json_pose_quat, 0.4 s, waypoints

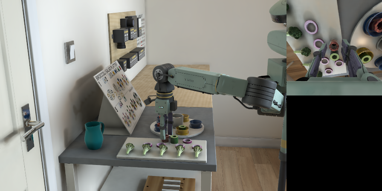R 675 124 48, 0 0 -100, -31 -95 0, 44. Base. Camera 647 1368 545, 9 -96 -26, -100 -8 -3
{"arm": {"position": [0.675, 0.124, 0.048], "rotation": [0.001, 0.988, -0.155, 0.002], "gripper": 0.044}, "base": [0.000, 0.000, 0.000]}

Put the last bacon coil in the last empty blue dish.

{"arm": {"position": [0.675, 0.125, 0.048], "gripper": 0.025}}
